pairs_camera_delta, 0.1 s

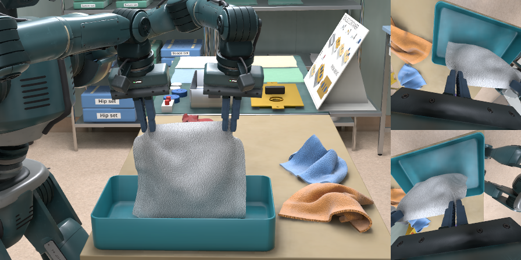R -94 -10 1188, 12 86 49, -99 9 10, 5. L 67 -12 1180, -5 86 51, -100 -6 2, 5. Base. Camera 576, -3 -95 -32

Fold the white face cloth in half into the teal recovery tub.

R: position x=-1 y=+12 z=-8 rotation rx=-0.7 ry=+0.0 rz=+0.0 grip=+2 | L: position x=-1 y=+12 z=-8 rotation rx=-0.7 ry=+0.0 rz=+0.0 grip=+2 | base forward=+0 left=+0 turn_left=+0.0
